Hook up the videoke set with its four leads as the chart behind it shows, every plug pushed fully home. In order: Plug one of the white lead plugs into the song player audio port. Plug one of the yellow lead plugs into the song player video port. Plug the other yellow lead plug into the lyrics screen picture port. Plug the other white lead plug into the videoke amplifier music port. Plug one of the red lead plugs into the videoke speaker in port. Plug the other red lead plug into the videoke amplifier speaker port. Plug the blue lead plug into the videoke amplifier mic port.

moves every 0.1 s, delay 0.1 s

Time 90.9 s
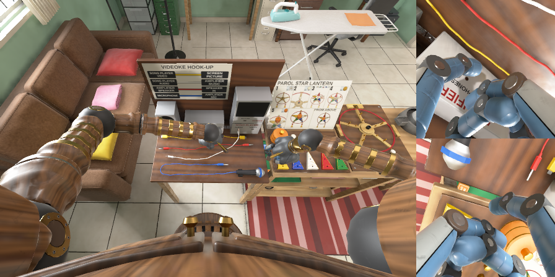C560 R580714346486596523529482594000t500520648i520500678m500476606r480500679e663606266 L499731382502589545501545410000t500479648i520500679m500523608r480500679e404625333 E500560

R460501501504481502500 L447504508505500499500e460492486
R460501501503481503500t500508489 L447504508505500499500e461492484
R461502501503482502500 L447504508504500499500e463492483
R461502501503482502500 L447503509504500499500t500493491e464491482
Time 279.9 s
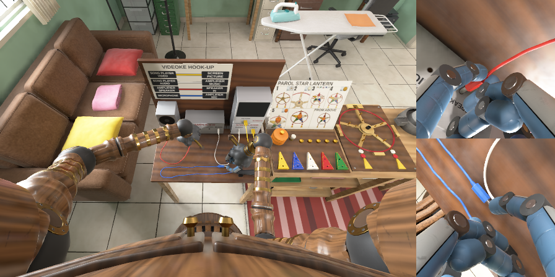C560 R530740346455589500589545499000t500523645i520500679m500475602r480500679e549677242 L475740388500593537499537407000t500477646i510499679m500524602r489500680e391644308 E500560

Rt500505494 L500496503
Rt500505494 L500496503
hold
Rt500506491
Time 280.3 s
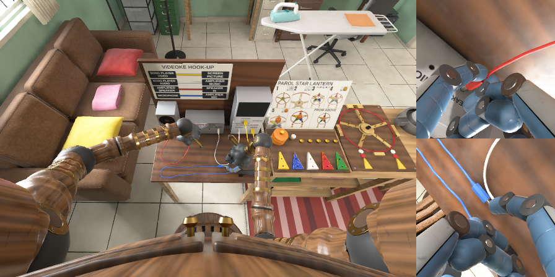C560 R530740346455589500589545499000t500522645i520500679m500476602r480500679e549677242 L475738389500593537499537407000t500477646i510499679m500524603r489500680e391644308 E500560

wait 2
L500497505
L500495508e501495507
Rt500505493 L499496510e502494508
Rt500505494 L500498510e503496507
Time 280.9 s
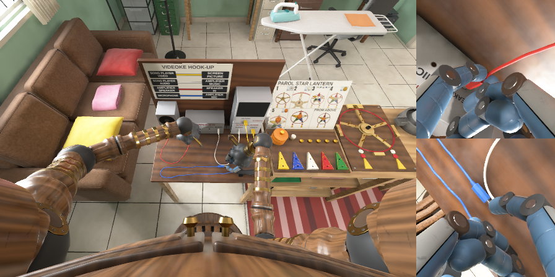C560 R530740346455589500589545499000t500523644i520500679m500475602r480500679e549677242 L475738390500593537500537407000t500477646i510499679m500524602r489499680e391643309 E500560

Rt500505494 L499498511
Rt500505495 L499498513
L499498514t500494491i496495496r503494497
L499498513t500494490i497492496r502490497
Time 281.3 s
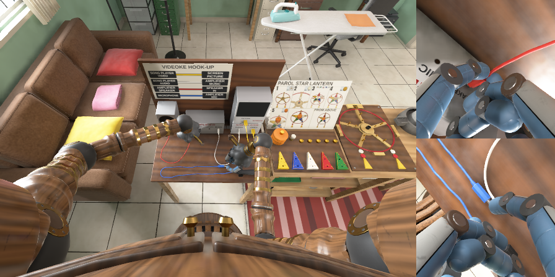C560 R530740346455589500589545499000t500522646i520500679m500475601r480500679e549677242 L475737394500593536499536407000t500478645i510503679m500524603r489504680e392642312 E500560

Rt500506491 L499498509t500494491i496489496r502487497
Rt500506490 L499497506502500500500i492487494r506487495
Rt500506491 L499497506t500495493i490487495r510487493
Lt500495494i488487495r515487491
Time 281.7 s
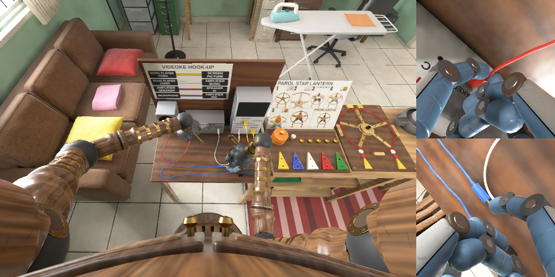C560 R530740346455589500589545499000t500523645i520500679m500476602r480500679e549677242 L475738395500593536499536407000t500477644i510504677m500524602r488505679e393641313 E500560

L499497506
Rt500505493 L499498504
Rt500505494 L498498502t500494493i497493498r510492496
Rt500505494 L498499500t500494491i496492497r511490496
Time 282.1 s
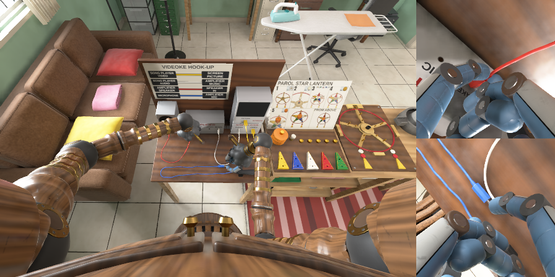C560 R530740346455589500589545499000t500523645i520500679m500475601r480500679e549677242 L475738395501593536499536407000t500478645i509502678m500524603r487502679e392642312 E500560

Rt500505494 L498499499i495491496r511489496
L499500497i492490494r513488493
Rt500506491 L500499496i489492492r516490490
Li485496491r515493490
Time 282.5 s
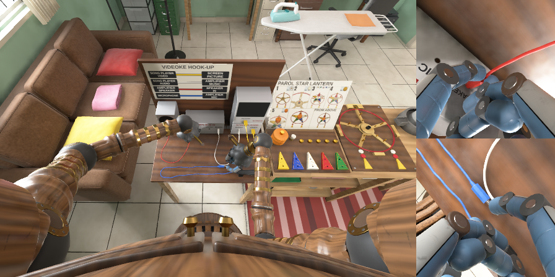C560 R530740346455589500589545499000t500522645i520500679m500476602r480500679e549677242 L474738392500593537499537407000t500477644i511496679m500524602r490496680e392643310 E500560

L500498500
hold
hold
Rt500505493 L500498501t500494494i508500501r492500501
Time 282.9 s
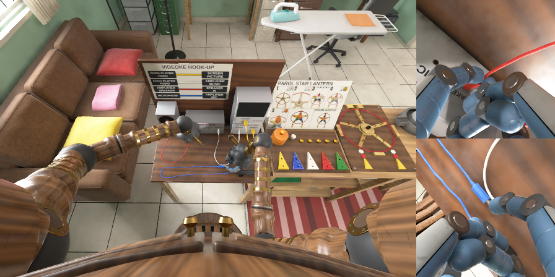C560 R530740346455589500589545499000t500523644i520500679m500475602r480500679e549677242 L474738392500593537499537407000t500478644i510494678m500524602r490494679e391643310 E500560

Rt500505494 Lt500494492
Rt500505494 Lt500494491i508500501r492500501
Rt500505495 Lt500494491i508499500r492500500
Li508502500r493502500
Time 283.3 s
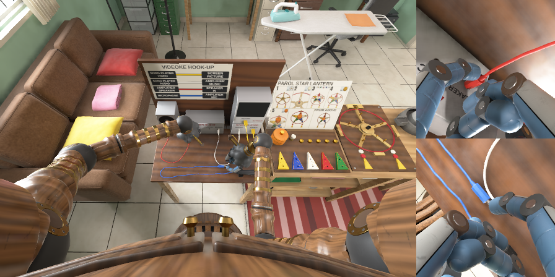C560 R530740346455589500589545499000t500522646i520500679m500475601r480500679e549677242 L474738392500593538499538407000t500477644i518494678m500524602r482495680e392643310 E500560

Lt500495493i505504500r496504499
Rt500506491 Lt500495494i502505501
Rt500506490 Lr500503499
Rt500506491 Lt500494494r500502500
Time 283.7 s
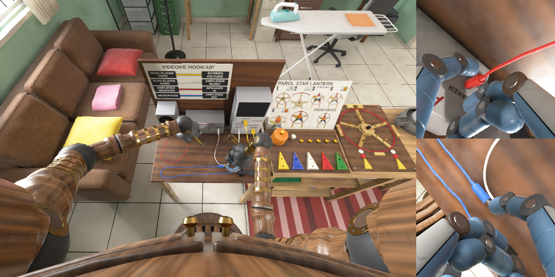C560 R530740346455589500589545499000t500523645i520500679m500476602r480500679e549677242 L474738392500593538499538407000t500478645i523499679m500525602r478498679e391643310 E500560

Lt500494494
hold
Rt500505493
R499500500t500505494 Lt500494492i500501500
R489506500t500505494 Lt500494492
R481512499t500505494 Lt500494492
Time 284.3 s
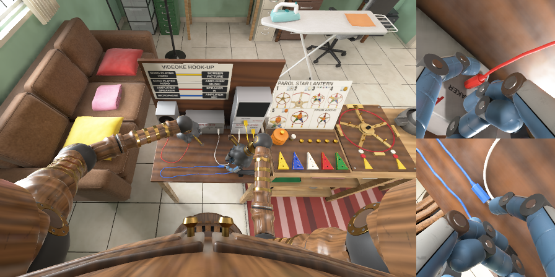C560 R530740346455589500589545499000t500523645i520500679m500475601r480500679e549677242 L474738392500593538499538407000t500478647i523500679m500524603r478500679e391643310 E500560

R483514499
R490514498t500506491
R497510495 Lt500494493
R500505491
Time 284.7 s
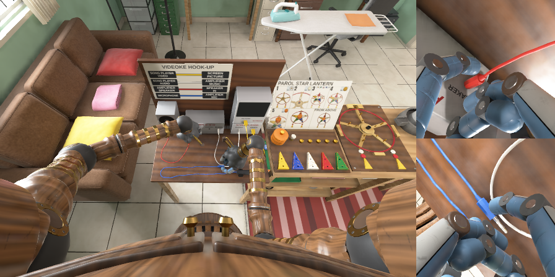C560 R523747346455590500590545499000t500522645i520500679m500476602r480500679e549677242 L474738392500593538499538407000t500478646i523500679m500524602r478500679e392643310 E500560

R501502489
R500500487 Lt500494492
R500496488t500505493
R503491491t500505494i500501500 Lt500494492
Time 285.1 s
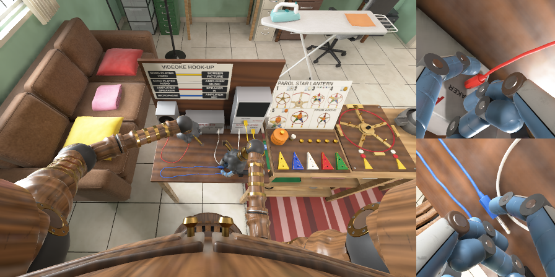C560 R523748341455589501589545499000t500523644i520500679m500475602r480500679e544676236 L474738392500593538499538407000t500478647i523500679m500524603r478500679e391643310 E500560

R515483499500504500500t500505494 Lt500494491
R526478505500509500500t500505495
R520485504 Lt500494492
R507495501500502500500 Lt500494493
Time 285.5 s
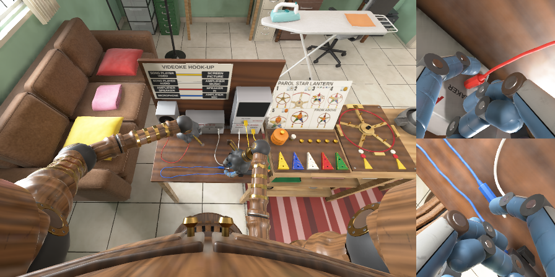C560 R531741341456589505589545492000t500522646i520500679m500475602r480500679e543675235 L474738392500593538499538407000t500478646i523500679m500524602r478500679e392643310 E500560

Rt500506491 Lt500495494
Rt500506490
Rt500506491
hold
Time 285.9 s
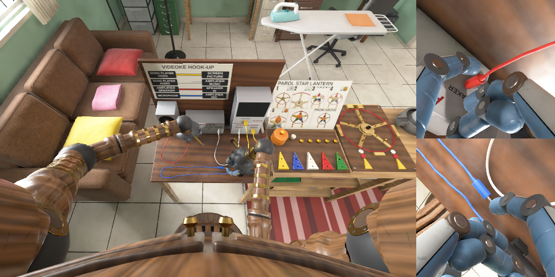C560 R531740342456590505589545491000t500523644i520500679m500476602r480500679e543675235 L474738392500593538499538407000t500478647i523500679m500525602r478500679e392643310 E500560

R500500499 Lt500494492
Rt500505493 Lt500494491
Rt500505494 Lt500494492
R500499499t500505494
Rt500505494 Lt500494493
Lt500494494
R500500501
R500500504500501501500t500506491
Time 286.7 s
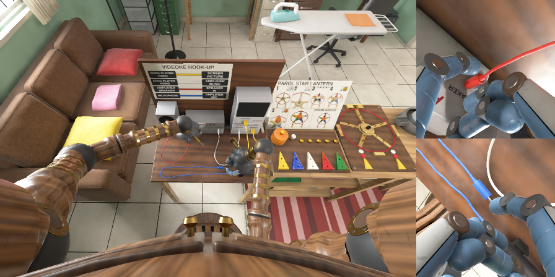C560 R531740342456590505589545492000t500522646i520500679m500476602r480500679e543675236 L474738392500593538499538407000t500478648i523500679m500525602r478500679e392643310 E500560

R500499504t500506491
Lt500494491
Lt500494491
hold
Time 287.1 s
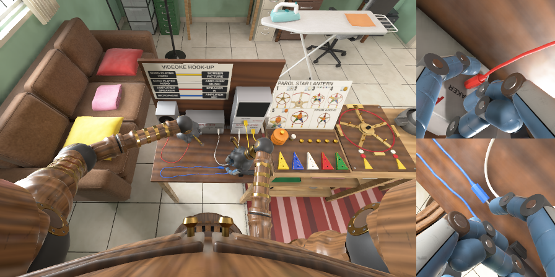C560 R530740343455589505589545491000t500523644i520500679m500475602r480500679e544676237 L474738392500593538499538407000t500478646i523500679m500524602r478500679e391643310 E500560

Rt500505493
Rt500505494 Lt500494493
Rt500505494
Rt500505495
Lt500494492
hold
Rt500506491 Lt500494492
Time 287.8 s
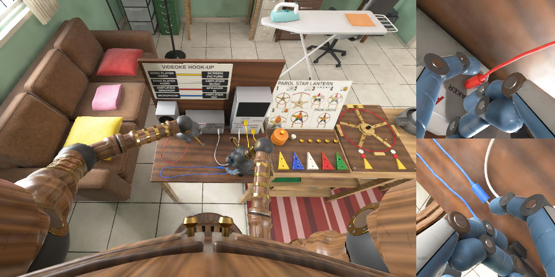C560 R530740343455589505589545491000t500522646i520500679m500476602r480500679e544676237 L474738392500593538499538407000t500478647i523500679m500524602r478500679e392643310 E500560

Rt500506490 Lt500494492
R494503500t500506491
R482510501
R479515501t500505493 Lt500494493
R487516501t500505493
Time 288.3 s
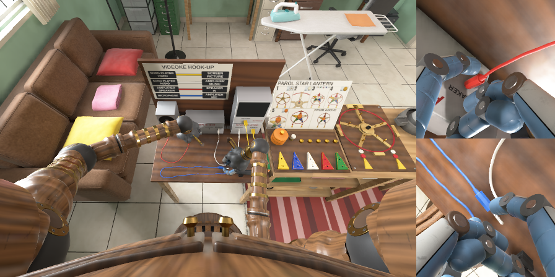C560 R524744344455589505589545491000t500523645i520500679m500475601r480500679e544676237 L474738392500593538499538407000t500478647i523500679m500525602r478500679e391643310 E500560

R495513497t500505494
R499507491t500505495e491498495 Lt500494492
R499501487
R499497487 Lt500494492
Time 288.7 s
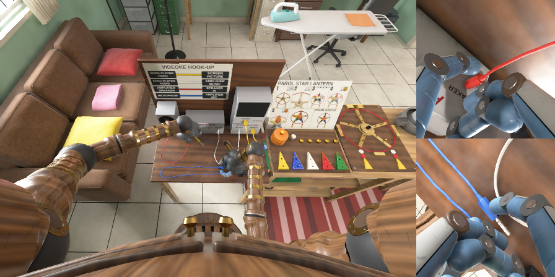C560 R522748341455589505589545491000t500522646i520500679m500476602r480500679e541675234 L474738392500593538499538407000t500478647i523500679m500524603r478500679e391643310 E500560

R508490492500502499500t500506491i500499500 Lt500494491
R523478500500505499500
R525477505500505500500 Lt500494492
R513488503 Lt500494493
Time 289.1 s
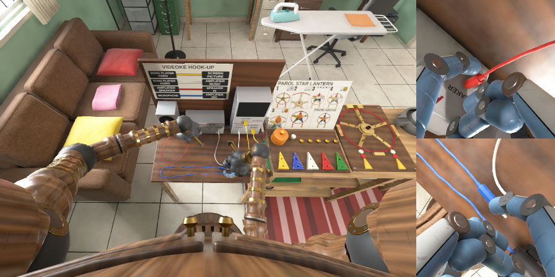C560 R530741340456589508588545486000t500523645i520500679m500476602r480500679e539674233 L474738393500593538499538407000t500478646i523500679m500524602r478500679e392643310 E500560

Lt500495494
Rt500505493
Rt500505494
R497503500500499500500t500505495
